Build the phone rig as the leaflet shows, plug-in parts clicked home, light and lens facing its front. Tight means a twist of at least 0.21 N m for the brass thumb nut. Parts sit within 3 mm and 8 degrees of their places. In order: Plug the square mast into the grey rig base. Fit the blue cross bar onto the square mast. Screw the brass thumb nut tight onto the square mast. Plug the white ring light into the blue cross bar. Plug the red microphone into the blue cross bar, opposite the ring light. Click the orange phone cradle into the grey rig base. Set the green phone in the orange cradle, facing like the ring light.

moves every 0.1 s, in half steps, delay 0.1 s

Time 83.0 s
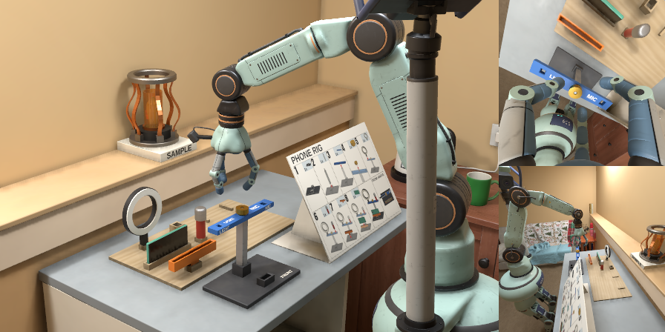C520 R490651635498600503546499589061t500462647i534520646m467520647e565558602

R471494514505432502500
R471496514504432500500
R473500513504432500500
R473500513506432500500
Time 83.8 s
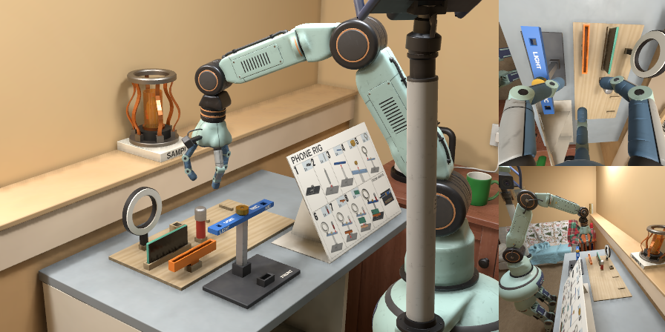C520 R478650641494600506448492585061t500462647i534520646m467520647e557563605

R475502512506432500500
R475504512508432499500
R477504512508432499500
R477504512508432499500
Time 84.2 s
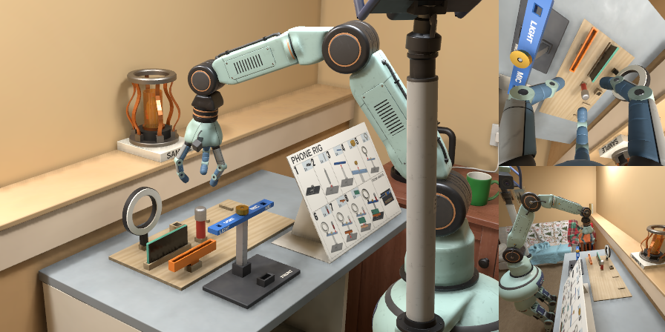C520 R473651644491599507413489548061t500462647i534520646m467520647e554566607

R477504512508432499500
R477504512509432496500
R474506511509432496500
R474506511509432496500
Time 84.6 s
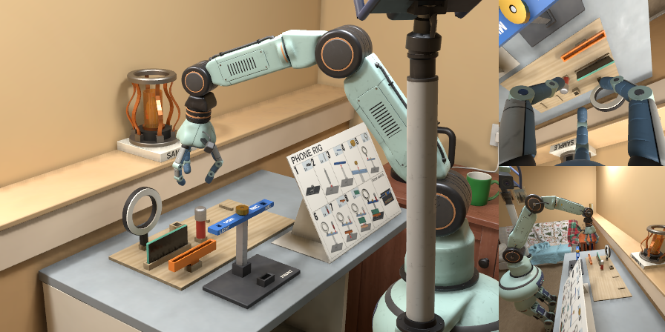C520 R468652646490599509401490498061t500462647i534520646m467520647e550569608

R477506512510432498500
R477504512510434498500
R477506512511432495500
R475508512511432495500
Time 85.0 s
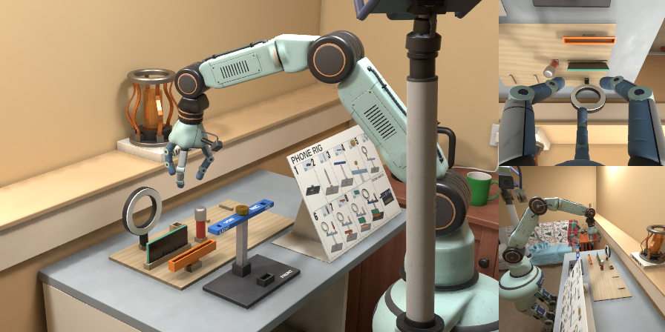C520 R462653649487599510414494450061t500462647i534520646m467520647e546572610

R474508511511432495500
R475506512511434495500
R475506512512434497500
R473508513513432495500
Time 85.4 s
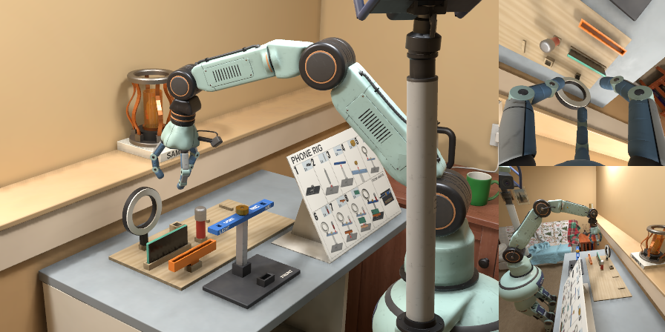C520 R457654651486598511449503414061t500462647i534520646m467520647e543576611

R473508513513432495500
R471510514513432495500
R471508514513434495500
R471508514513434495500
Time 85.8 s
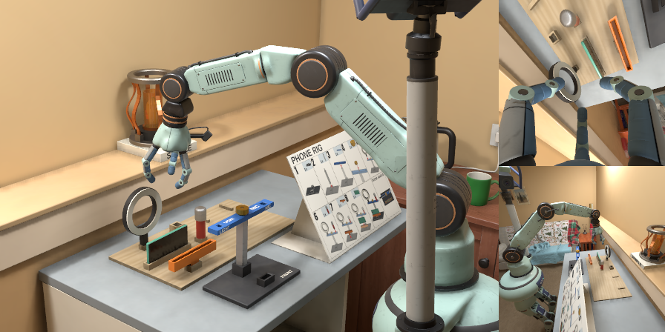C520 R450656654484598513498513401061t500462647i534519646m467520647e538581613

R469510515515434494500
R466510516515432494500
R463512515515432494500
R464512517515438494500
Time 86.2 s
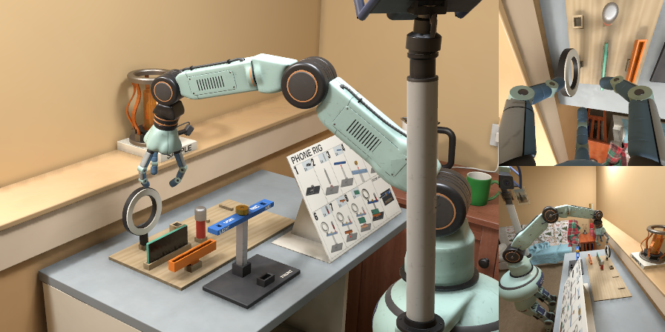C520 R443658658482597515547522414061t500462647i534519646m467520647e533589615

R467510515513448495500
R471508514509460496500
R480506510506472498500
R488504507504484498500
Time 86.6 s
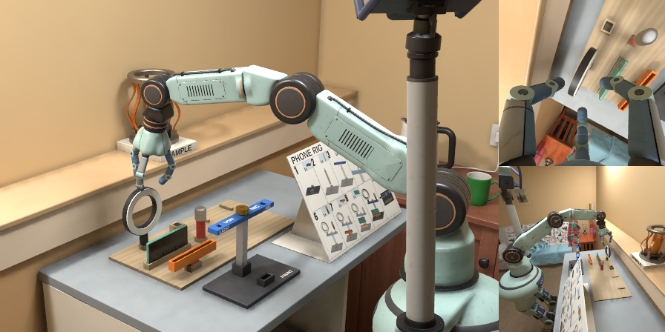C520 R437660661480597516574525438061t500462647i534519646m467520647e528598617

R494502502
R498502501500498500500
hold
hold
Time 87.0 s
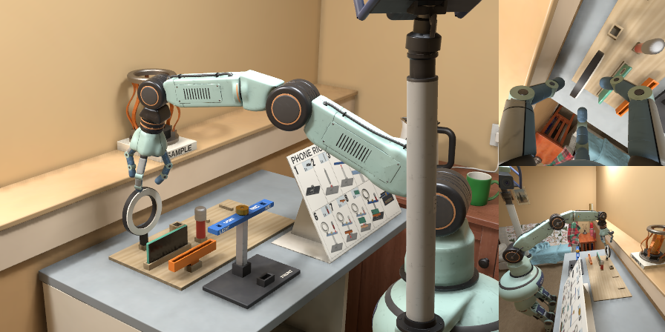C520 R435660662480597516578525442061t500462647i534519646m467520647e527599617

hold
R497514503t500509500i493496500m507495500
R495528504t500513500i490494500m510493500
R496538506t500513500i490494500m510493500
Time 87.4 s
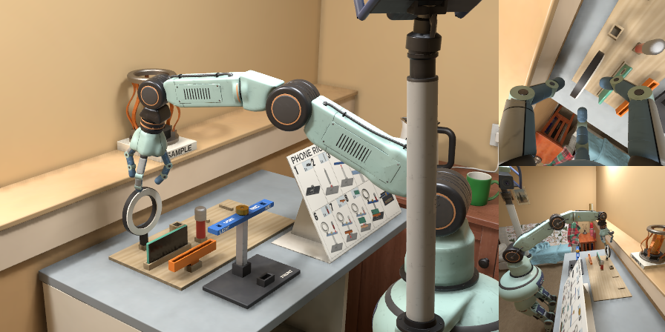C520 R435662662480597516578525442054t500466647i531518646m470518647e527601618

R499538503t500513500i490494500m511494500
R501528502t500512500i490494500m511494500
R500516500t500506500i490494500m510495500
R500508500t500501500i495497500m505497500
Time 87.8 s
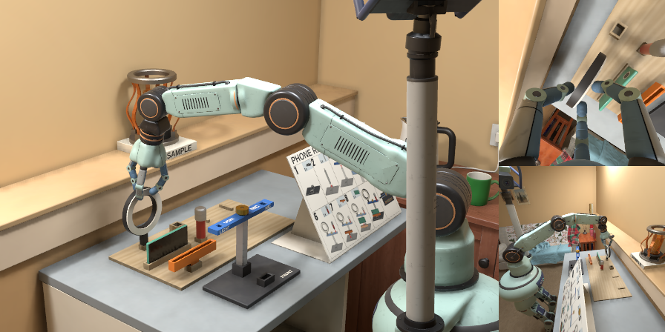C520 R435669663480597516577525442026t500480648i520511647m482511647e526602618

Ri495497500m504497499
Rt500511495i491494495m510493494
Rt500525487i475485483m525484482
Rt500535478i465479469m535478468
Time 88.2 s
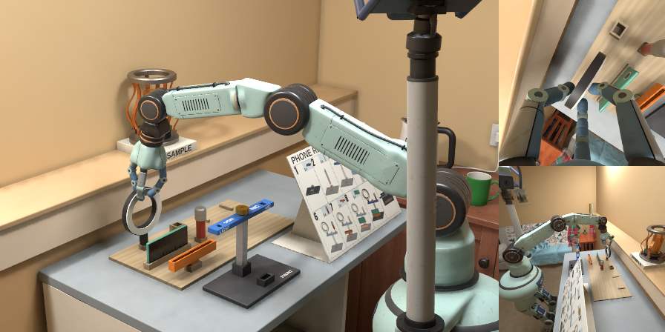C520 R435670663480597516577525442019t500480647i514510646m487509646e526602618

Rt500534478
Rt500533479i475480476m526479475
Rt500532480i476481477m525480476
R500498500
Rt500531480
R500494500
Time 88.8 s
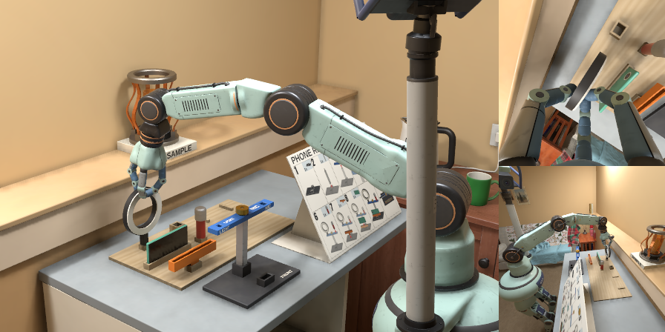C520 R435670663480597516577526442009t500483646i506509642m495509642e526602618

R500488500t500530481i477481478m524480477
R500482500
R500480500
R500482500
